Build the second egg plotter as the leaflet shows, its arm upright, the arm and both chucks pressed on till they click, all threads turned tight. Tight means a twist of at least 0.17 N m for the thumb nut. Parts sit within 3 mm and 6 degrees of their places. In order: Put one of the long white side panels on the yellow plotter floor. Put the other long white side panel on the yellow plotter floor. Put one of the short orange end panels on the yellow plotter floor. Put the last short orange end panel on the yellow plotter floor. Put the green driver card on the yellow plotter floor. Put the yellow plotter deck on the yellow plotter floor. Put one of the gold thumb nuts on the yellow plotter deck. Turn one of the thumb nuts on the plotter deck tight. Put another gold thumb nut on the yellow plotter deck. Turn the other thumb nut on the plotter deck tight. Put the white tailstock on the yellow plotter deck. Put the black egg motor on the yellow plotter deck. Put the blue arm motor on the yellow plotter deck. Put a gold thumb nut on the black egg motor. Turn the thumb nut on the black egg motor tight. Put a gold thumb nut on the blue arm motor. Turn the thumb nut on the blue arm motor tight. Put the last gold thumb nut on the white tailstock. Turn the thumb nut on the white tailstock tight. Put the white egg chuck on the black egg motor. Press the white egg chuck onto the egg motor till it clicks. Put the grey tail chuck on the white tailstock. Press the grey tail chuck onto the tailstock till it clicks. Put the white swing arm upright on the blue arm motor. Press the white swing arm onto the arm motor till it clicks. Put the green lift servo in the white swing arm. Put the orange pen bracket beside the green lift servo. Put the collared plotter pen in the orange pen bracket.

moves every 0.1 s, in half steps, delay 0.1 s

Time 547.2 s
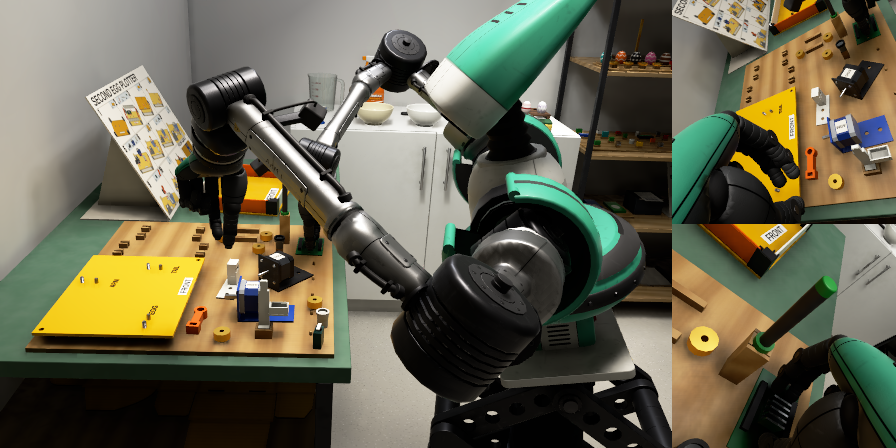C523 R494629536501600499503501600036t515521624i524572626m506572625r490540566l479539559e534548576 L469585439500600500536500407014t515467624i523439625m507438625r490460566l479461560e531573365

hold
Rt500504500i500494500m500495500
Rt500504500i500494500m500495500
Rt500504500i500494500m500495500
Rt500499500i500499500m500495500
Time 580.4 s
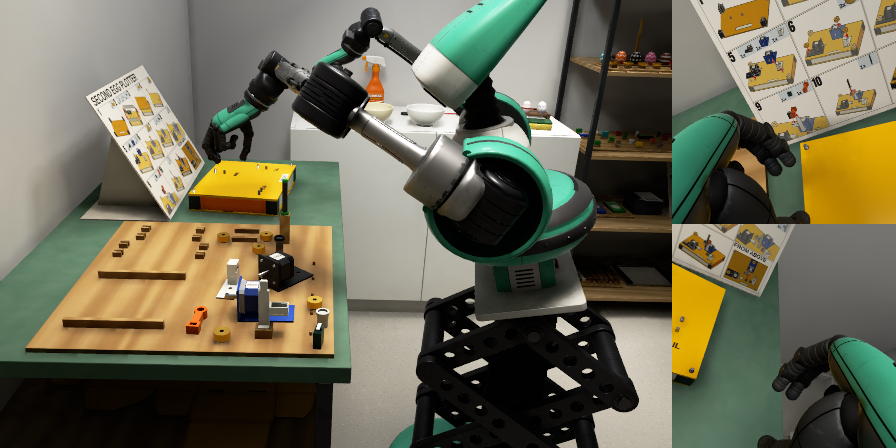C523 R498586657500600500407500538040t515519625i523574626m506574625r490540566l478539560e590582660 L448602588497599516598499521040t515480624i524426625m506426625r490460566l478461560e501554501

B514439500
B516434500
B516431500
B517429500
B517429501
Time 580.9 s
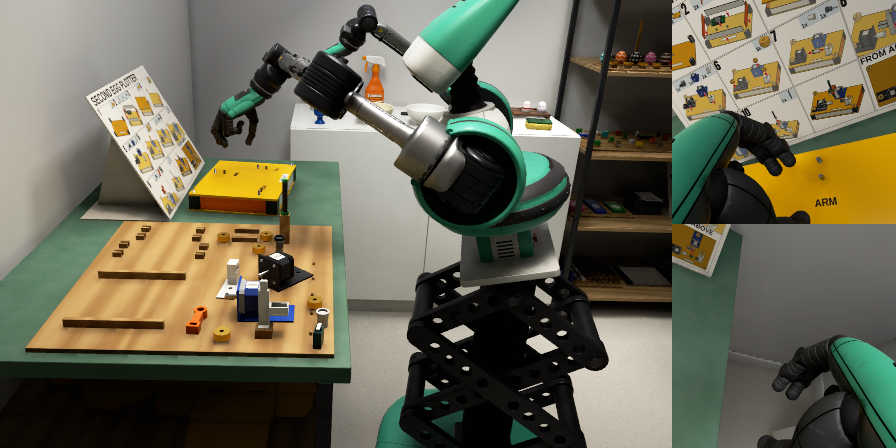C523 R497586690501600500407500538040t515519625i523574626m506574625r490540566l478539560e589582692 L446602621497599516598499521040t515480624i524426625m506426625r490460566l478461560e499554533

B517430500
B515432500
B514436500
B514442501
B512450500
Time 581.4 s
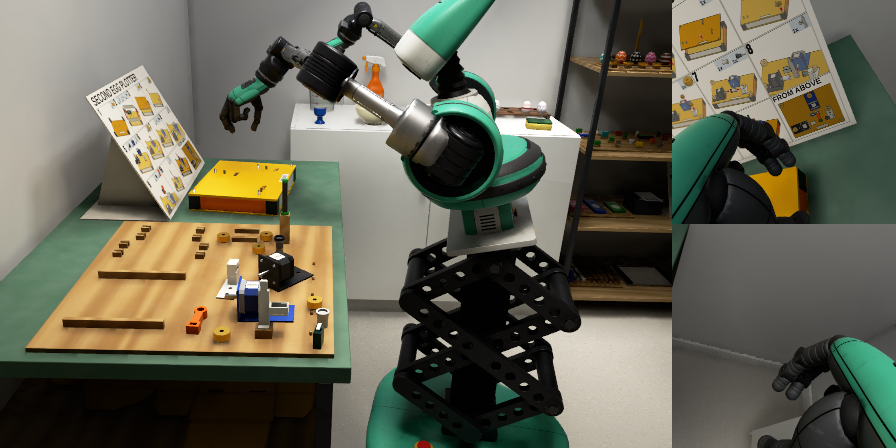C523 R496586725500600500407500538040t515519625i523574626m506574625r490540566l478539560e588582727 L445602656497599516598499521040t515480624i524426625m506426625r490460566l478461560e499554568

B510458500
B507467500
B506477500
L502498495 B503487500
hold
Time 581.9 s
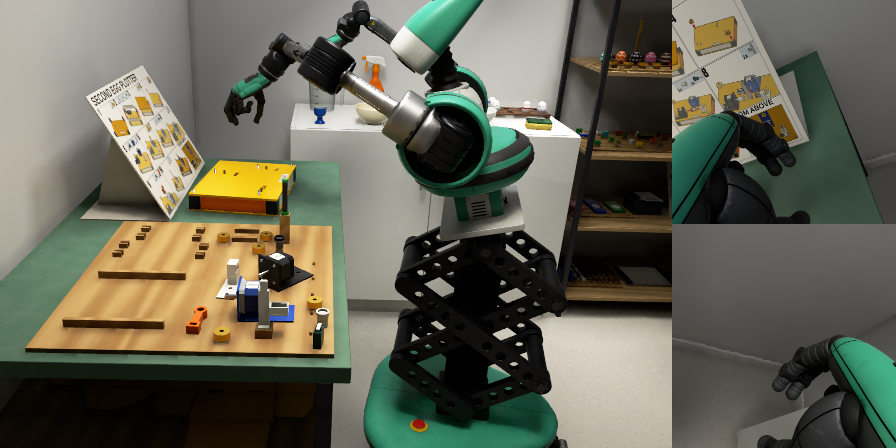C523 R495586743500600500407500538040t515519625i523574626m506574625r490540566l478539560e587582747 L445602674497599515598500521040t515480624i524426625m506426625r490460566l478461560e498554588

hold
hold
hold
hold
hold
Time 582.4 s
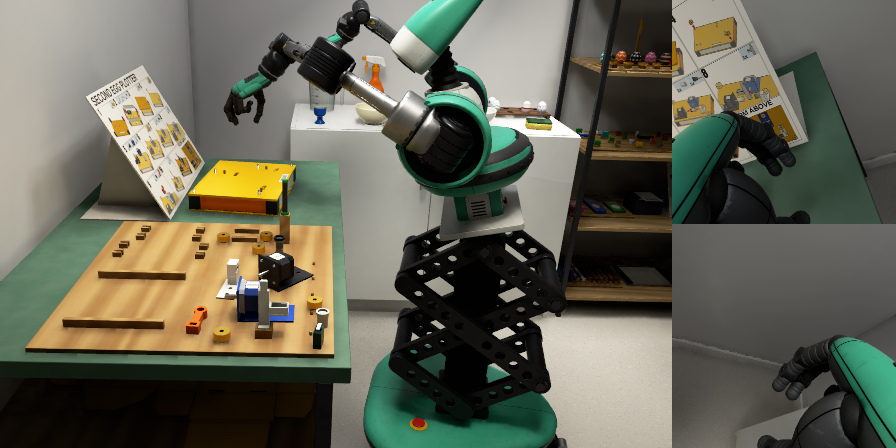C523 R495586743500600500407500538040t515519625i523574626m506574625r490540566l478539560e587582749 L445602674497599516598499521040t515480624i524426625m506426625r490460566l478461560e498554589

hold
hold
L502498490500498500500t500499500
L501496477498494501500t500494500i500503500m500503500r500500499l500500499
L502492449497490499500t500498500i500502500m500502500r500500499
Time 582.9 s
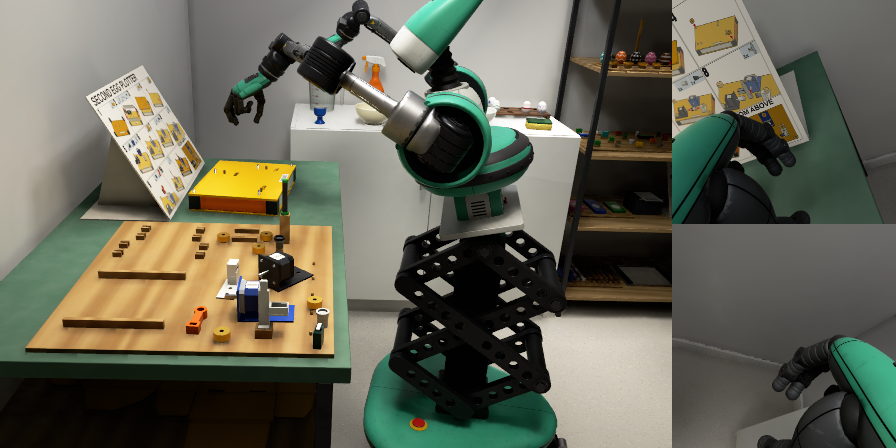C523 R495586743500600500407500538040t515519625i523574626m506574625r490540566l478539560e587582748 L445602672497599516597499522039t515480624i524426625m506426625r490460566l478461560e498554589

L504492421496486497500t500496500i500502500m500502500
L505492398496484497500t501489498i499506499m500506499r500500498l501500498e498476420
L506496388495486498500t500498500i500501500m500501500r500500501l501500500e503474412
L506498384495486498500t500503500r500500501e507480406
L508500383496486497500e509488405
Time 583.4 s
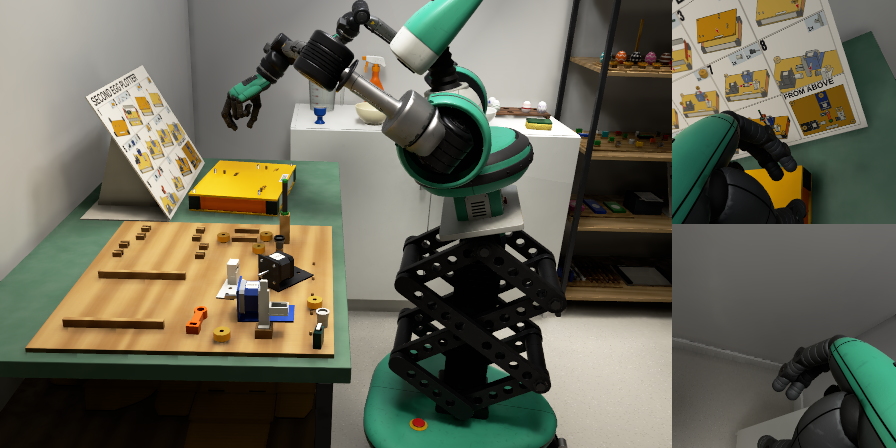C523 R495586743500600500407500538040t515519625i523574626m506574625r490540566l478539560e587583748 L445601650496599512594500533026t516472623i523431625m506430625r490460565l479461558e497549573

L507500381496486497500l500500501e512494403
L507502381496488497500e517498405
L507502381496488497500e522502409
L508506383496488497500e525510410
L506504384496486497500e530510412
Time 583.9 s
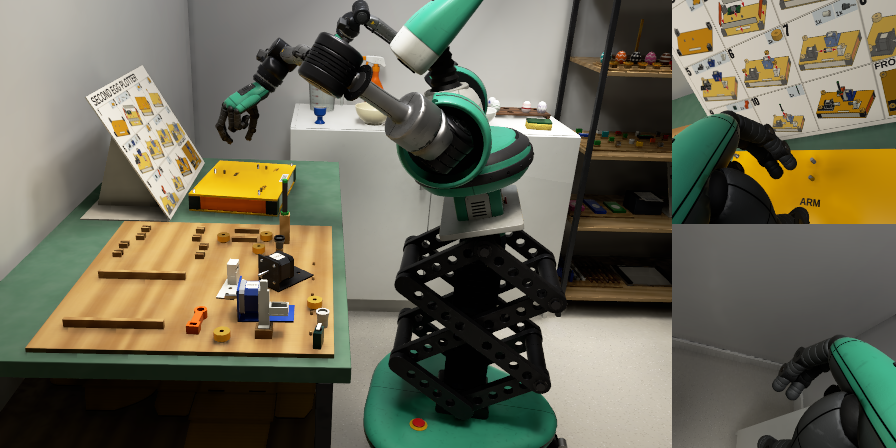C523 R495586743501600500407500538040t515519625i523574626m506574625r490540566l478539560e587583748 L447602621495599510590500544033t515478624i524429625m506429625r490460566l479461560e500548549

L507506381496486497500e534516414
L507508381494488497500e537520417
L508510383494488497500
L507510385496488497500e535548420
L506512384496486497500
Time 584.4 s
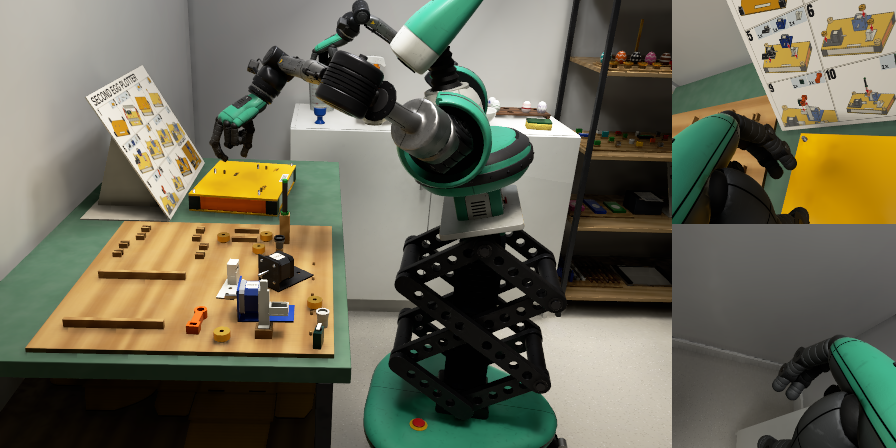C523 R495586743500600500407500538040t515519625i523574626m506574625r490540566l478539560e587582748 L448603591496600506584500554033t515478624i524429625m506429625r490460566l479461560e509552527

L506514384496488497500
L506516384496488497500
L507522385496486497500
L506524388496486497500
L506530392496486497500
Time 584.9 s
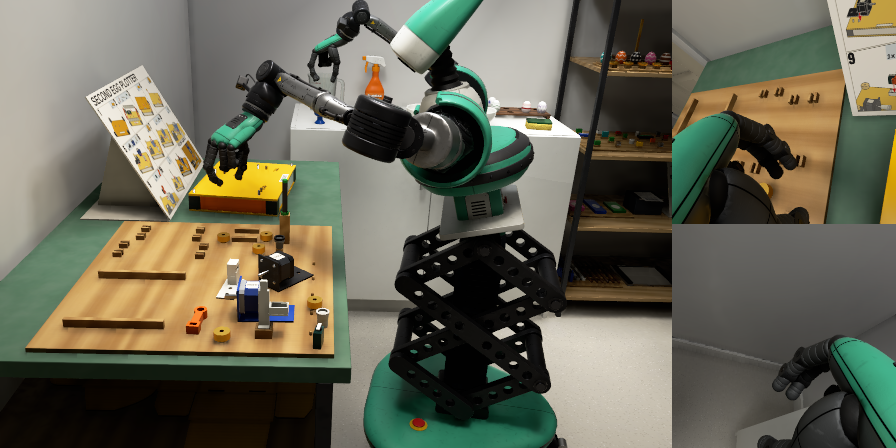C523 R495586743500600500407500538040t515519625i523574626m506574625r490540566l478539560e587582748 L449608562497600504578499563034t515478624i524429625m506429625r490460566l479461560e520567508

L505536398495486498500
L503540417495486498500
L504540439496488497500
L502532465
L500522482497496499500
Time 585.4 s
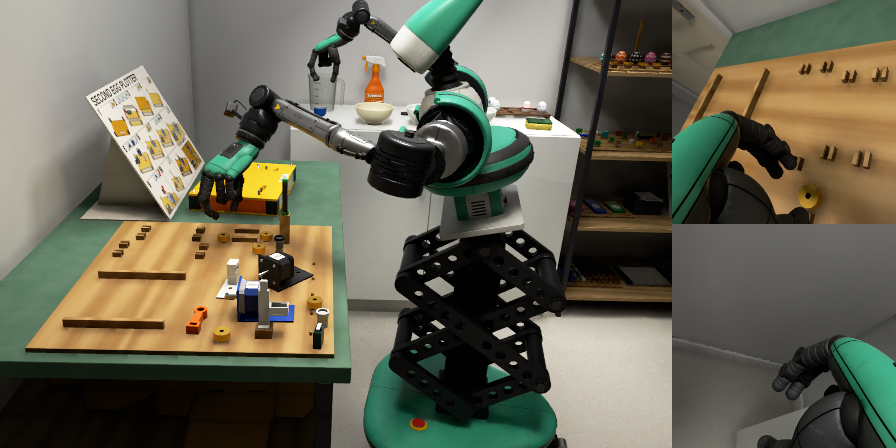C523 R495586743500600500407500538040t515519625i523574626m506574625r490540566l478539560e587582748 L450617541499600501570500571034t515478624i524429625m506429625r490460566l479461560e530579500

L499512494
hold
hold
L501498502
hold
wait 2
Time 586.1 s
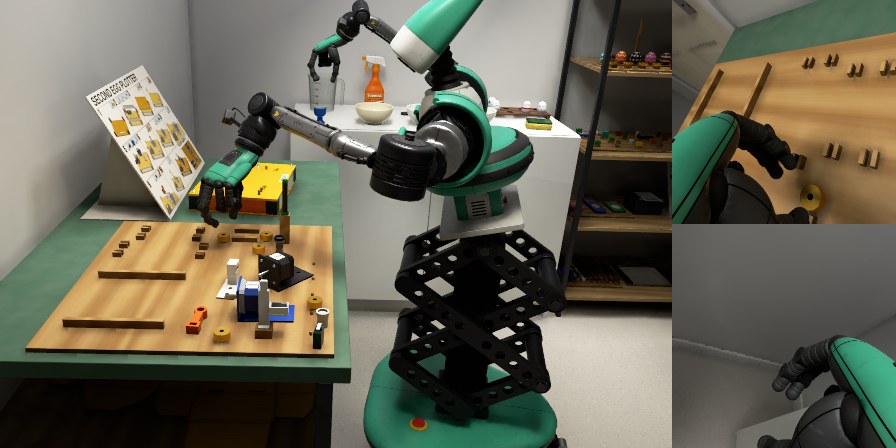C523 R495586743500600500407500538040t515519625i523574626m506574625r490540566l478539560e587582748 L450619539499600500570500572034t515478624i524429625m506429625r490460566l479461560e531580500

hold
L501498502
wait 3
L500514500
L500528500
L500540500
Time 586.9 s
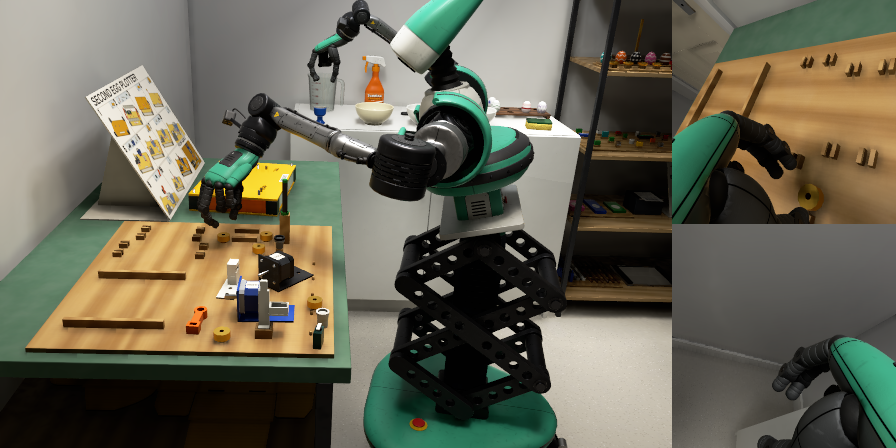C523 R495586743500600500407500538040t515519625i523574626m506574625r490540566l478539560e587582748 L450621540499600500570500572034t515478624i524429625m506429625r490460566l479461560e531580500

L500542500502500499500
L500536500
L500524500
L500510500
hold
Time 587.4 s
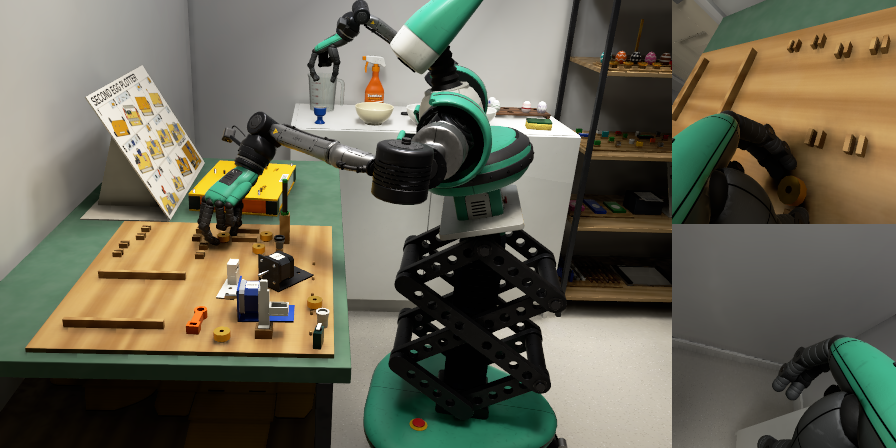C523 R495586743500600500407500538040t515519625i523574626m506574625r490540566l478539560e587582748 L450629540500600501570499572034t515478624i524429625m506429625r490460566l479461560e531582499

hold
Lt500496500i500504500m500505500
hold
Lt500497501i500505500
Lt500497501i500505500m500505500
Li500505500m500505500
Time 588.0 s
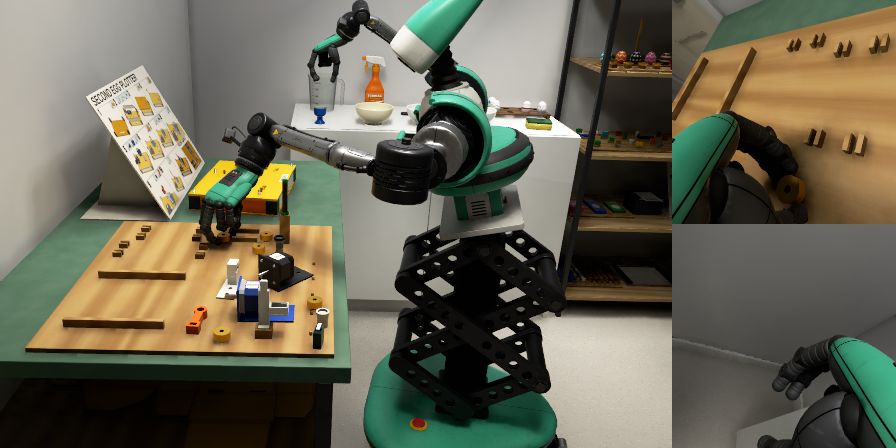C523 R495586743500600500407500538040t515519625i523574626m506574625r490540566l478539560e587582748 L450629540500600501570499572025t515474624i524434625m506434625r490460566l479461560e531582499

Lt500495500i500505500
Lt499494500i500505500m500505500
Lt499498500i500501500m500501500
Lt500493498i499502499m500502499r500500499l500500499
Lt501488496i499505498m500505497r500500497l500500497
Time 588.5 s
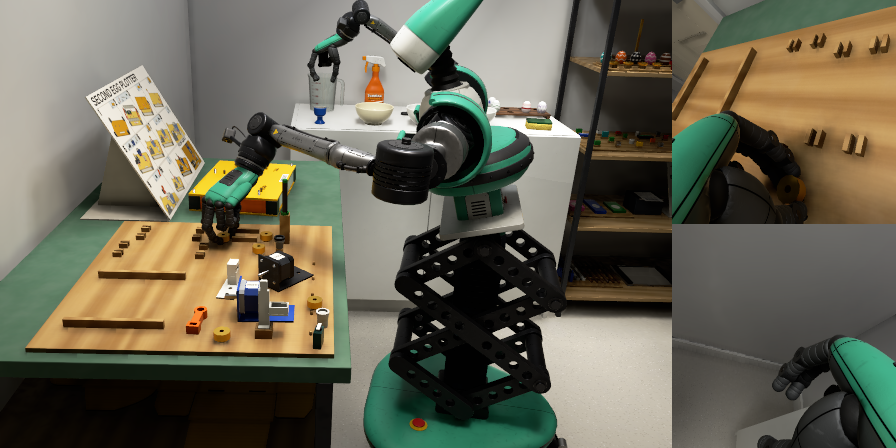C523 R495586743500600500407500538040t515519625i523574626m506574625r490540566l478539560e587582748 L450629540500600501570499572019t515472625i524438626m506438626r490460566l479461560e531582499

Lt501484495i499507498m500507497l501500497
Lt501486496i499507498r500500497
L502498499t501486496i499508498r500500497l501499498
L502494499t501488497i499507498l501500498
L500486500t500490497i499506498m499505498r500500497l500500498
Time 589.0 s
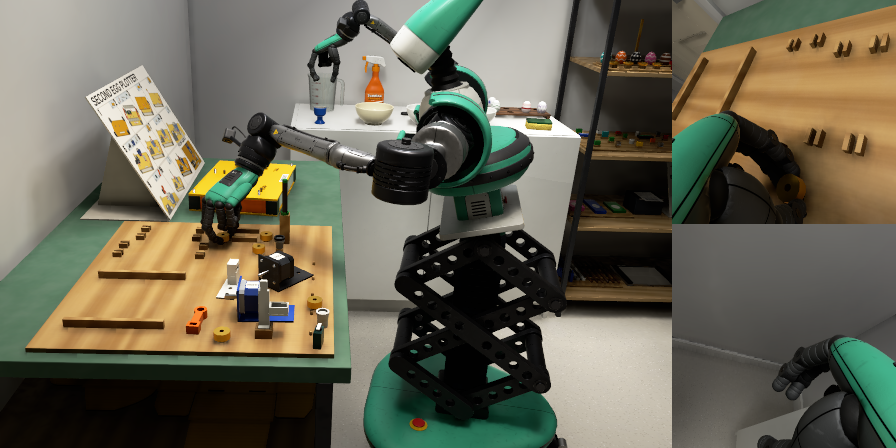C523 R495586743500600500407500538040t515519625i523574626m506574625r490540566l478539560e587582748 L450629540500600501570499572017t516470624i524438626m507439625r490460562l479460556e531582499

L500476500r500500497l500500498
L500472500l500500498
L500472500r500499497l500499498
L500480500
hold
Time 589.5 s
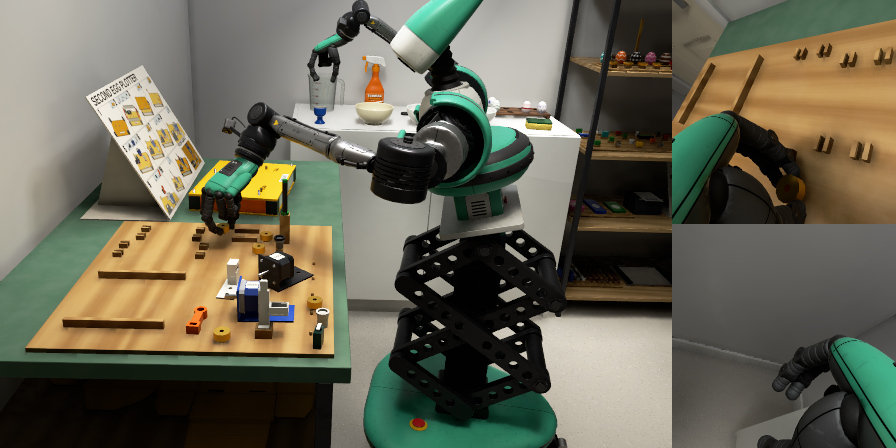C523 R495586743500600500407500538040t515519625i523574626m506574625r490540566l478539560e587582748 L450624540500600501570499572017t515471624i524438625m506439625r490460558l479460553e531581500

Lt501490498r499499499l500499499
hold
hold
L499492503500494500500r500499499l500499499
L496484509500488500500
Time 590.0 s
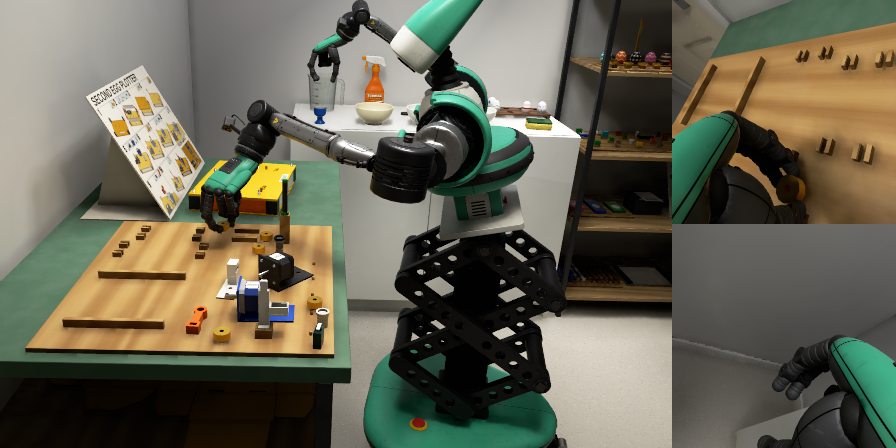C523 R495586743500600500407500538040t515519625i523574626m506574625r490540566l478539560e587582748 L450623540500600501570499572017t515471625i524438625m506439625r490459557l478459552e531581500

L489474522498478501500
L482470534498470501500
L474468550500462500500t502488497r500499500e431438553
L470474559500460500500t502487496i499507498m500505498
L466478563498458501500t502485496m500506498
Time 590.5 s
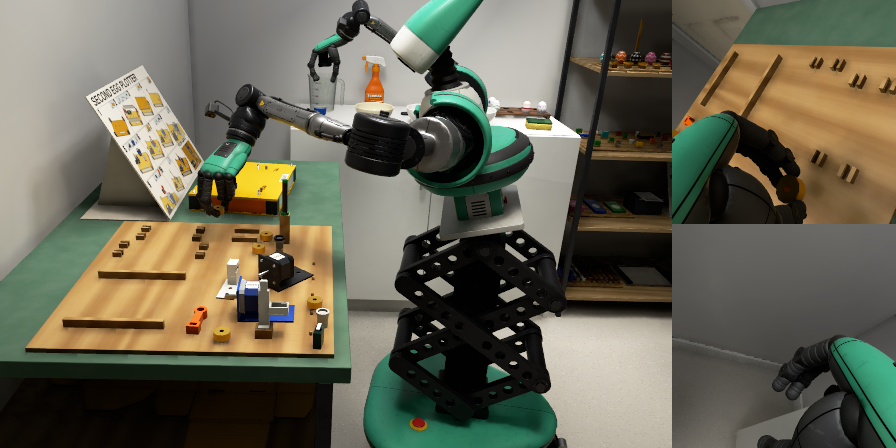C523 R495586743500600500407500538040t515519625i523574626m506574625r490540566l478539560e587582748 L446617548499600501550499586017t515471625i524438625m506439625r490457556l478458551e521573506

L463486567498460501500i498508498
L460490571501460502500
L461494572501460502500e434476594
L461496572501458502500t501486496i499509497e444472600
L463498572498458501500e447478609
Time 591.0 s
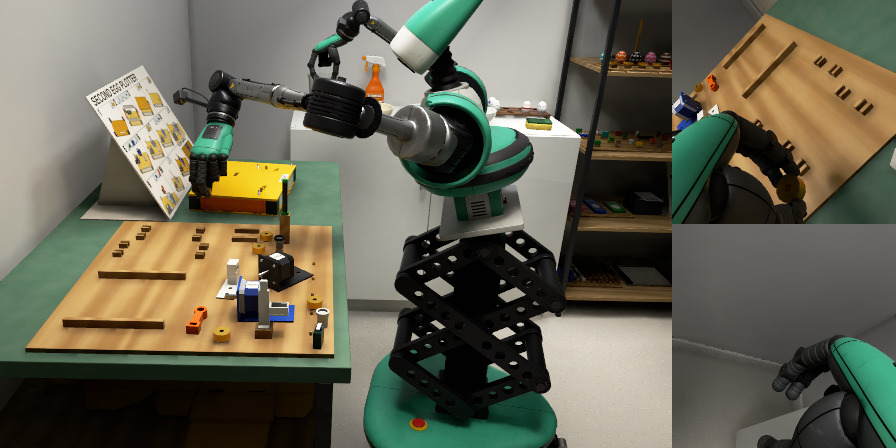C523 R495586743500600500407500538040t515519625i523574626m506574625r490540566l478539560e587583748 L436614565499600500517500599017t516470624i523438626m506439625r490457556l478458551e503563527

L462500570499460503500e452494607
L465506566499460503500e456512605
L470510559501462502500e466516597
L476512549501464502500e478514591
L484510533501472502500e485514567
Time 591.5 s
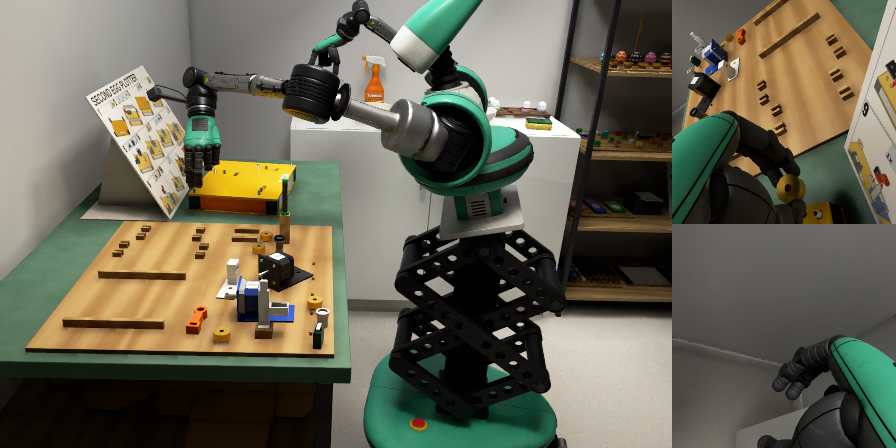C523 R495586743500600500407500538040t515519625i523574626m506574625r490540566l478539560e587582748 L428616582498600499481500598017t516470624i524438625m506439625r490457556l478458551e492562554

L492506520501482502500
L497504506500492500500
L500502500t500490497i499506498m500504498
hold
hold
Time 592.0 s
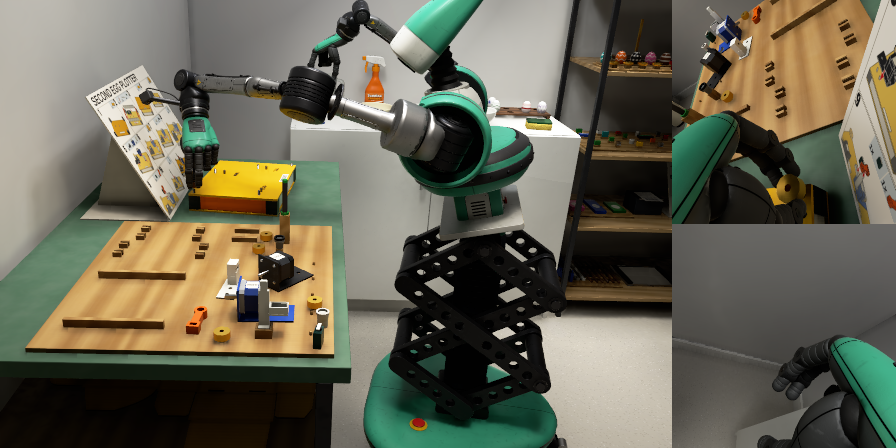C523 R495586743500600500407500538040t515519625i523574626m506574625r490540566l478539560e587582748 L426617586498600499470500595017t516471624i524438625m506439625r490457556l478458551e489565564

hold
L502502499501500502500
L502504499
L502508499501498502500
L501508497
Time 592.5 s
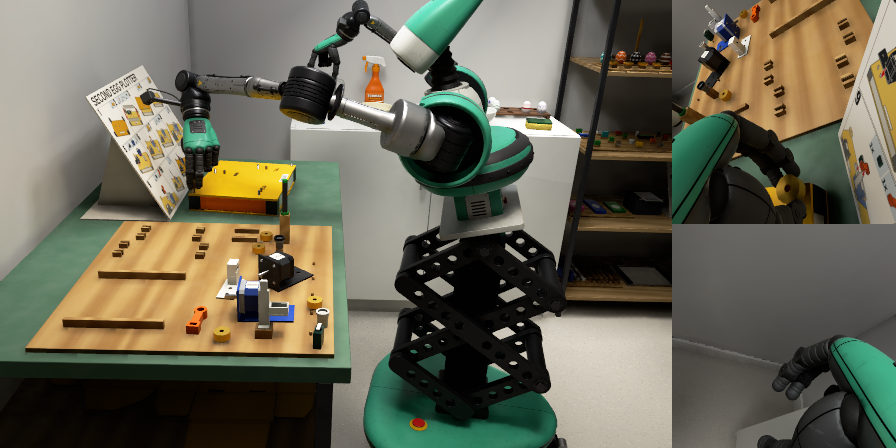C523 R495586743500600500407500538040t515519625i523574626m506574625r490540566l478539560e587582748 L426618586498600499470500596017t515471624i524438625m506439625r490457556l478458551e489565563

L501508497
L502506499
hold
L500502500
hold
hold
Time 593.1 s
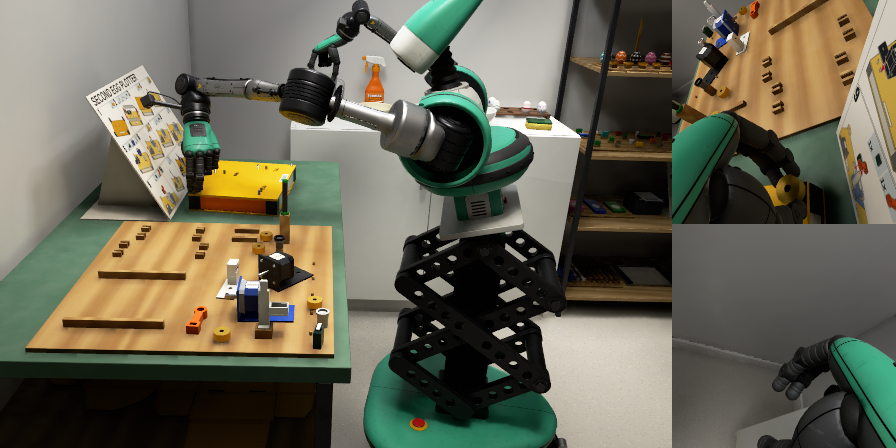C523 R495586743500600500407500538040t515519625i523574626m506574625r490540566l478539560e587582748 L426620586497600500469500595017t515471624i524438625m506439625r490457556l478458551e489565563

L499500498501546497500t501488497i499506498
L498498496502590495500i499507498m500505499e522464434
L498498496500616496500t502487497
L498500496499618498500t502485496i499508498m500506498
L499500498500618500500t502482495i498508497e541484399
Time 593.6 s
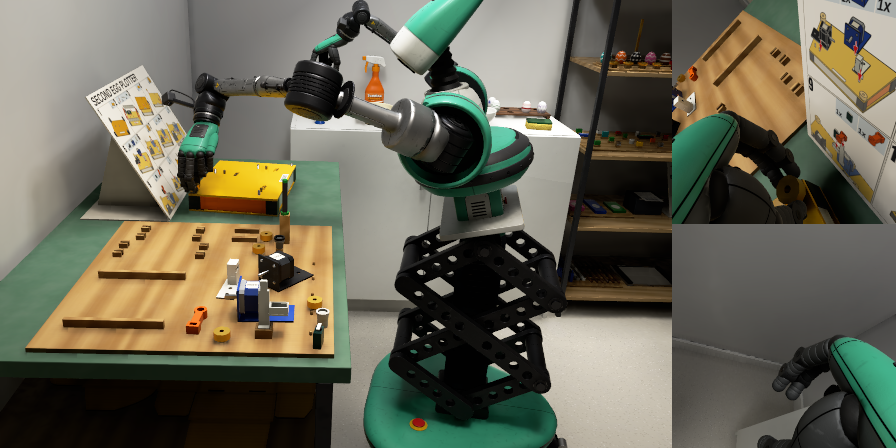C523 R495586743500600500407500538040t515519625i523574626m506574625r490540566l478539560e587583749 L426620585500600500528500596017t516471625i524439625m506440625r490457556l478458551e493560552

L499500498500618500500t501481494i498509497m500506497
L499500498500618500500e550508399
L497500499502618499500
L499500498502618499500e549534413
L499500498503618501500
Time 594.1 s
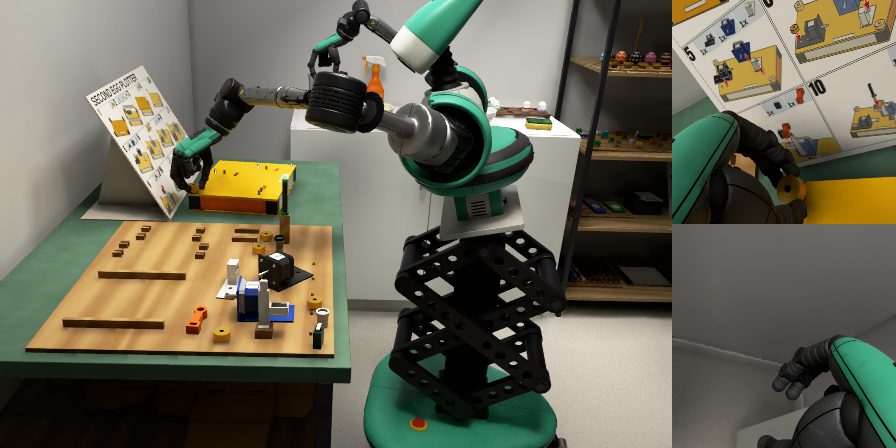C523 R495586743500600500407500538040t515519625i523574626m506574625r490540566l478539560e587582748 L426619585501600500597499526016t516471624i523439625m506440625r490457556l478458551e503561528

L499500498501612502500
L497500499503604501500e519532467
L497500499503598501500
Re498498501 L497498499503598501500e487542498
L497500499500600500500e471562513
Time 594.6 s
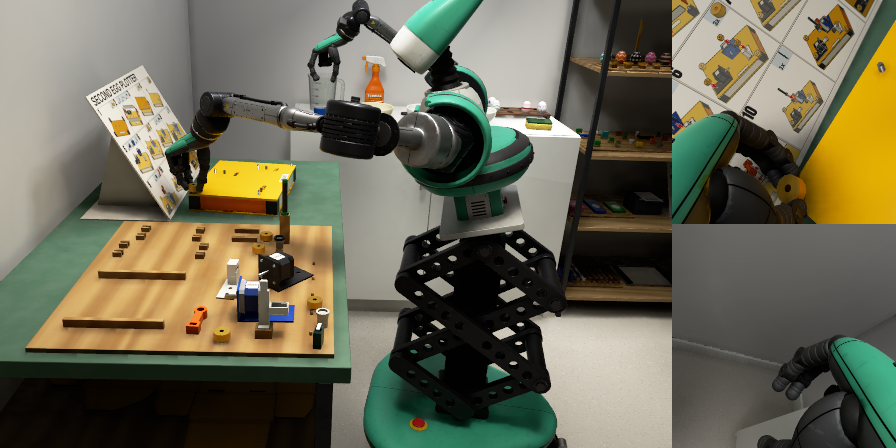C523 R495586743500600500407500538040t515519625i523574626m506574625r490540566l478539560e587582748 L426619586499600500578500438016t516470624i523438625m506440625r490457556l478458551e510569516

L497500499502608499500t500483495
L497500499502614499500
L497500499502618499500
L500500500501616497500
L500502500501610497500
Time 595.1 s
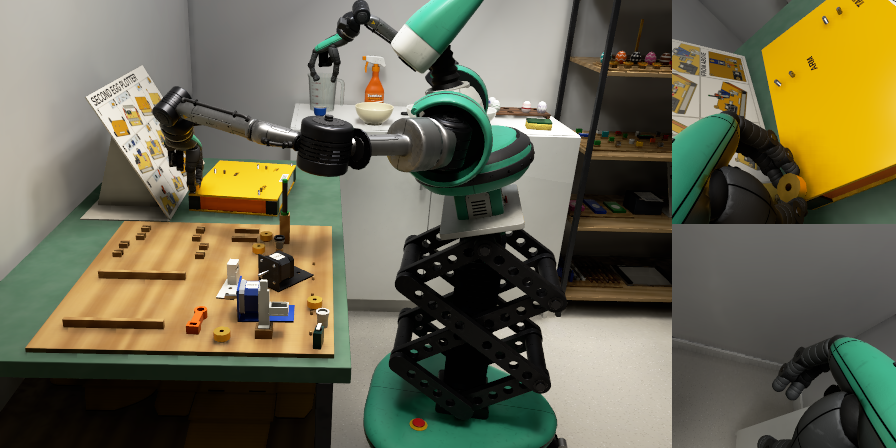C523 R495586743500600500407500538040t515519625i523574626m506574625r490540566l478539560e588582748 L426619586498600500494500400016t517470624i523437625m506440625r490457556l478458551e499580526

L500502500501602497500t498487496i499510497m500506498
L502500499499570498500t499495499i500504499m500502499
Lt500501500i499500500m500500499
L499500498499480498500t500501500i499499500m500499500e507492471
L499500498499438498500t500501500i499498500m500498500
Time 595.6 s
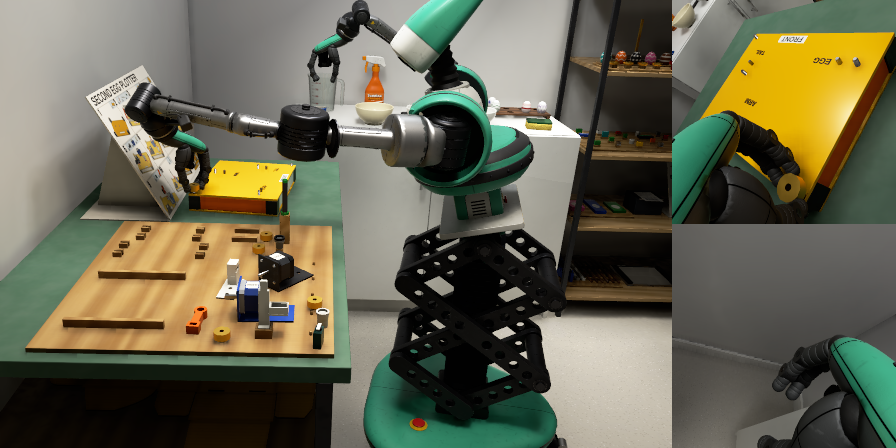C523 R495586743500600500407500538040t515519625i523574626m506574625r490540566l478539560e588582748 L426619586499600501440500420019t517471625i524436626m507438625r490457556l478458551e488580551

L501500497499408498500t500502500i500498500m500498500
L501496497502392499500i500498500m500498500
L501496497503384501500i500498500e570488388
L502496499503384501500
L503494501503388501500
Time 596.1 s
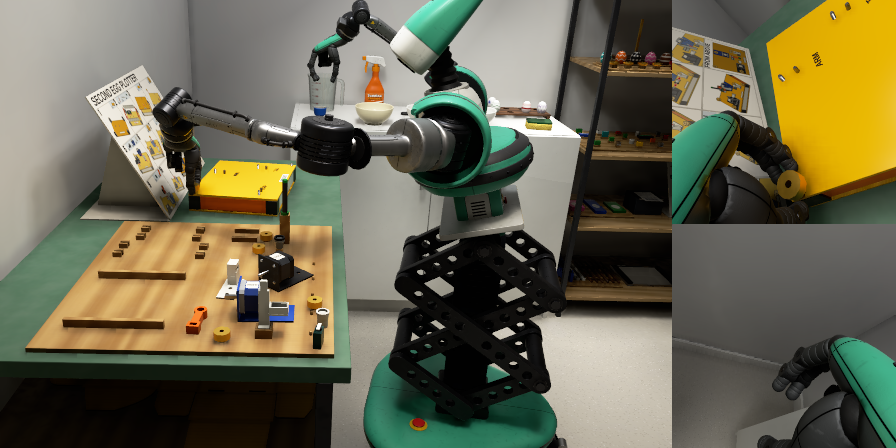C523 R495586743500600500407500538040t515519625i523574626m506574625r490540566l478539560e587583748 L425619585500600499519499402024t517473624i523433626m507435625r490457556l478458551e499579526

L504498503503392501500t499500500m500498500r500502504l500500502
L501498502502396504500i500501500r500501504l501502505
L501498502501398502500r500503504l501503505e515474490
L500498500501398502500t499500500r500501505l501502505
L500498500500394500500r500501505l500500503e486464525
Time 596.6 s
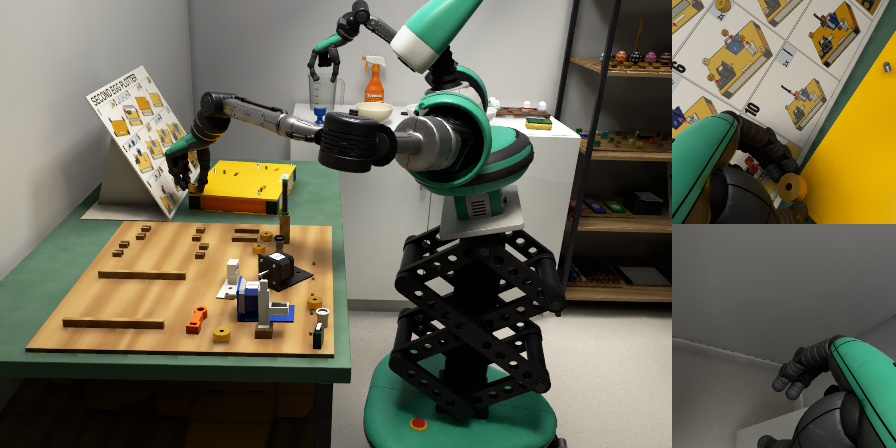C523 R495586743501600500407500538040t515519625i523574626m506574625r490540566l478539560e587582748 L426619585500600500589500455025t516473625i523433626m507433625r490459561l479460555e509574515

L500500500500386500500l500500502
L500498500498380501500l500500502
L501498502498378501500r500500501e448466582
L501498502497378499500r500500501
L500496500497378499500
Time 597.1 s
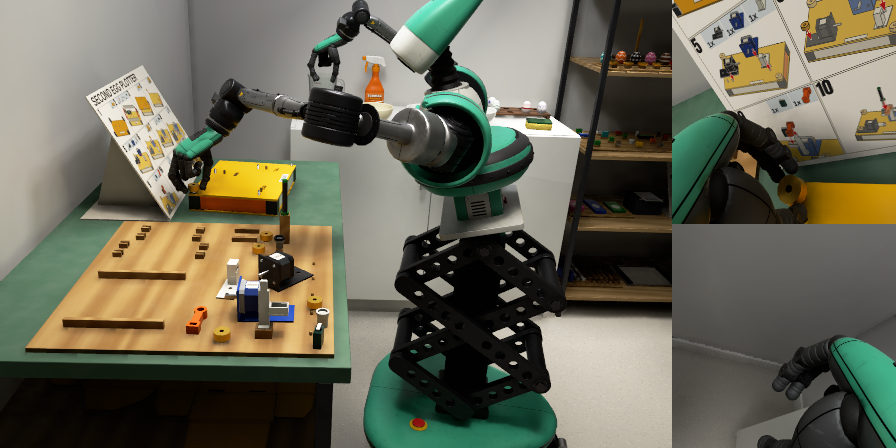C523 R495586743500600500407500538040t515519625i523574626m506574625r490540566l478539560e587582748 L426619585499600502586500551025t515474625i523433626m507433625r490460565l478460559e502567526

L503500501497378499500e450500606
L501500502499378498500e458502608
L501500502499378498500e466498615
L503500501499378498500t501498499e471506617
L504496503499396498500i500504499m500504500e482508602
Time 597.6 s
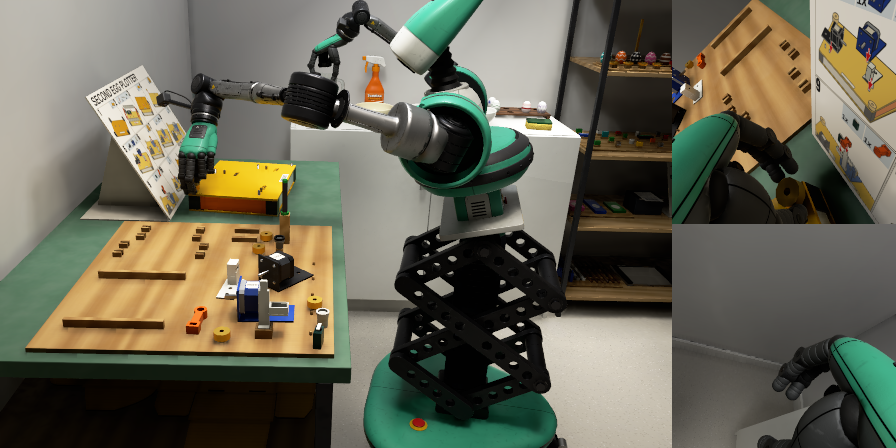C523 R495586743501600500407500538040t515519625i523574626m506574625r490540566l478539560e587583749 L426620585499600501499499600026t515474625i523433626m507433625r490460566l478460559e491565552

L504496503499438498500t501495499m500502500
Lt501489498i500506499m499504499r500500498l500500498
Lt501484496i499506498m499505497r500500497
L501500497500500500500t501483495i499506498m500505497l501500497
Lt501483495i499507498m500505498r500500497
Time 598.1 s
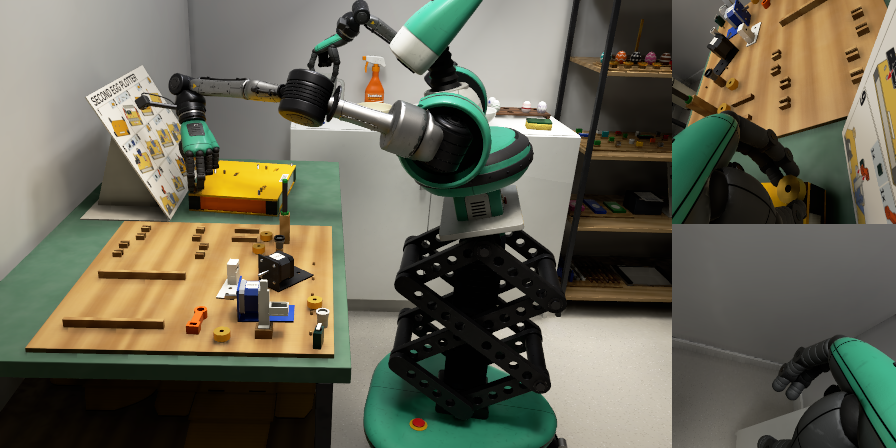C523 R495586743501600500407500538040t515519625i523574626m506574625r490540566l478539560e587583749 L426619586500600500462499592018t515471624i523438625m506438624r490460564l478460558e489566566

Lr500500497l501499498
L501498497500504500500l501499498
L501500497500538500500r500500497l500500498e511474469
L502500495500584500500l500500498
L502500495500612500500
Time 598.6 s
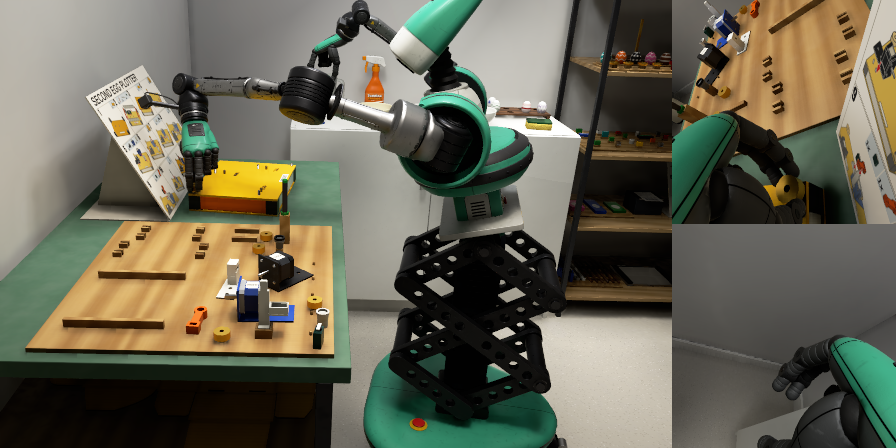C523 R495586743501600500407500538040t515519625i523574626m506574625r490540566l478539560e587583749 L426620586499600500477499597017t515470624i523439625m506438624r490460560l479460554e489565564

L502500495500620500500r500499498l500499498e535460404
L500500496499622498500
L500500496499624498500
L500502496500622500500t500484495m500503499r499499499l500499499e548508391
L498502496500622500500e549534388
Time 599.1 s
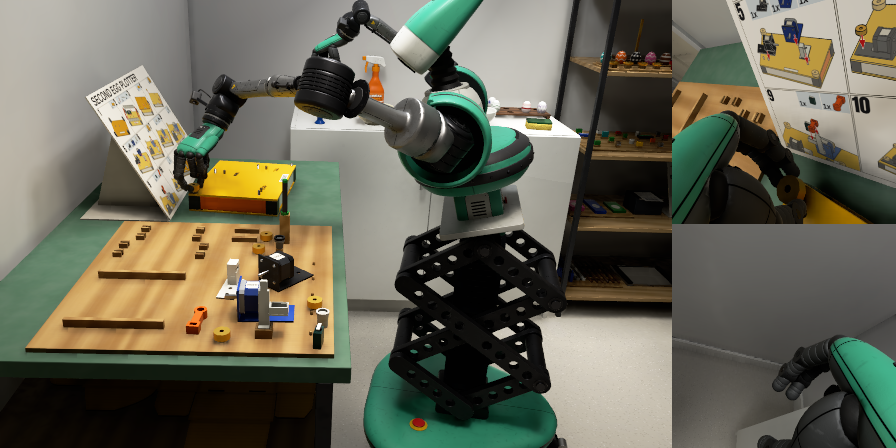C523 R495586743500600500407500538040t515519625i523574626m506574625r490540566l478539560e587582748 L426619586500600500572500570017t516470624i523439625m506438624r490459557l479459552e498557541

L498502496500622500500
L498502496500622500500t500485496i499506498r500499499l500500499
L498502496501616502500e541540436
L498502496503610501500
L496500497503604501500
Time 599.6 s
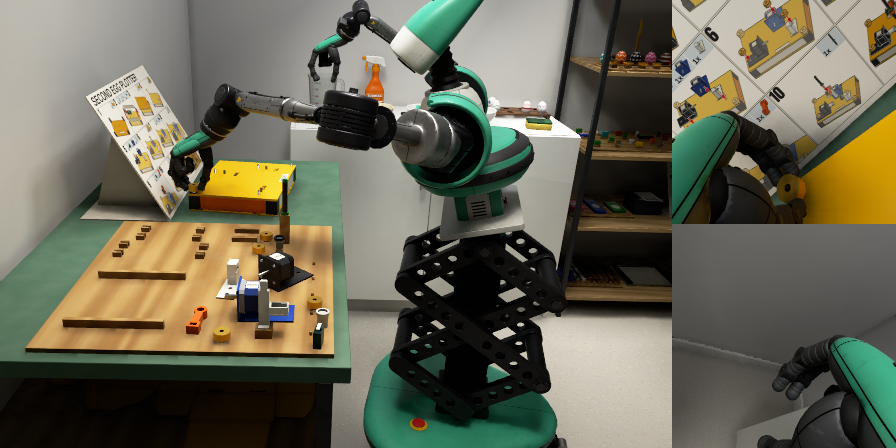C523 R495586743500600500407500538040t515519625i523574626m506574625r490540566l478539560e587583748 L426619586500600500597500476017t516470624i523438625m506438624r490458556l478458551e508566519

L496500497503600501500
Re500498500 L497500499501598502500e480546506
L496502497501604502500
L496502497503610501500
L497502499502618499500
